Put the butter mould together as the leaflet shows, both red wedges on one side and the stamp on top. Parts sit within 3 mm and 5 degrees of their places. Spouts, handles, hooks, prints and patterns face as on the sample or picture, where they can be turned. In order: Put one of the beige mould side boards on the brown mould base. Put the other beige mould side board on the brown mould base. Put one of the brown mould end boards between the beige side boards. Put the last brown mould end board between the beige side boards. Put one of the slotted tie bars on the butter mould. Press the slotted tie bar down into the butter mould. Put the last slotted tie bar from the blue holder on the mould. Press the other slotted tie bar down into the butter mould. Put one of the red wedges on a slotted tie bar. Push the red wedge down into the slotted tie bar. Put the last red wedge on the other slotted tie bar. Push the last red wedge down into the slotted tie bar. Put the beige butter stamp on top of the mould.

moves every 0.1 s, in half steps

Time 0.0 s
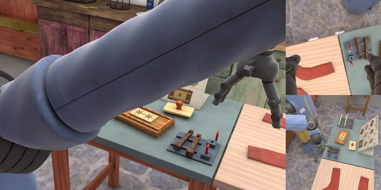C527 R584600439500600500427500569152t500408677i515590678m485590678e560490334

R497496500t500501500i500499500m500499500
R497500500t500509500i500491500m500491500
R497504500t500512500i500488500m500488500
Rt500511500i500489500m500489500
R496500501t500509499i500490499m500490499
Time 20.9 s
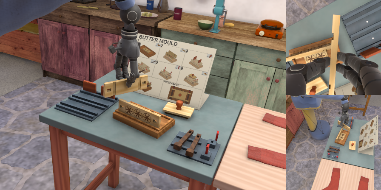C527 R495619518500600501449499586008t500484676i515514678m485514678e480501413

R561494496500562497500
R560498494502562499500
R556504496500564500500e502500516
R554516496500564500500e501498522
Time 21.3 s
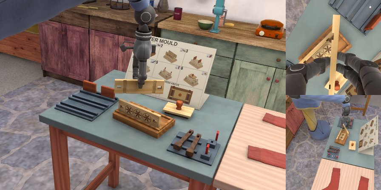C527 R508619517500600501493499600008t500484676i515514678m485514678e481503413

R548524498500562497500
R536536496502562499500
R529544496502560499500
R518544497502552499500
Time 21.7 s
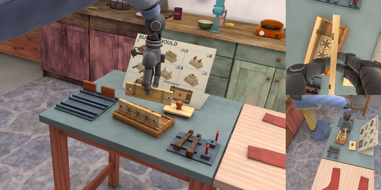C527 R516626517500600501533499594008t500484676i515514678m485514678e484509415

R507536500502542499500
R499526498500528500500
R496516498499514498500
R496506498500506497500
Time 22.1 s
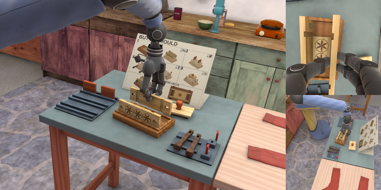C527 R519634517500600501557499582008t500484676i515514678m485514678e487514416

R497498500502502499500
hold
hold
hold
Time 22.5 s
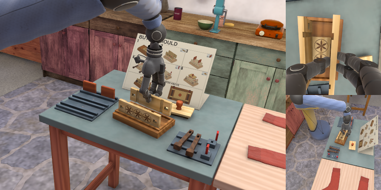C527 R519635517501600501558498581008t500484676i515514678m485514678e487514415

R496500498
R495506496
R496508495
R498508497502500499500
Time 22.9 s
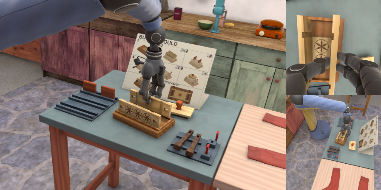C527 R518636517501600501558498581008t500484676i515514678m485514678e487515415

R497506500
R496506498
R496506498
R497508500
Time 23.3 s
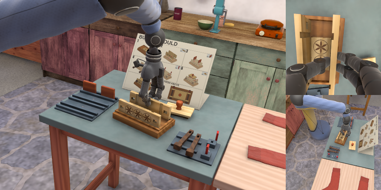C527 R518639517502600502558497581008t500484676i515514678m485514678e488517415

R497508500
R499506498
R496506498
R496508498
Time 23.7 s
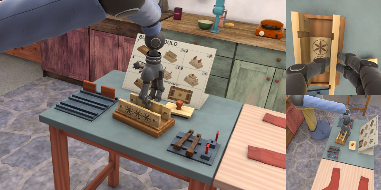C527 R518641517501600502558497581008t500484676i515514678m485514678e488518415

hold
R497496500
hold
hold
hold
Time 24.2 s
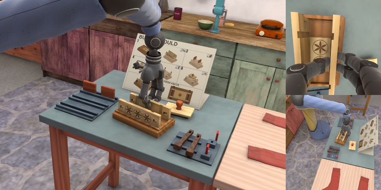C527 R518641517501600502558497581008t500484676i515514678m485514678e488518415

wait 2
Rt500508497i500494498m500494498
R497496500t500501500i500499500m500499500
Rt500498500i500501500m500501500
R497496500t500497500i500503500m500503500
Rt500497500i500504500m500504500
Rt500492500i500509500m500508500
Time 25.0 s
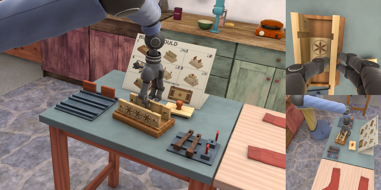C527 R518641517501600502558497581016t500480677i515518678m485518678e488518415

Rt500492500i500508500m500508500
Rt500494500
R498496497t500498500
hold
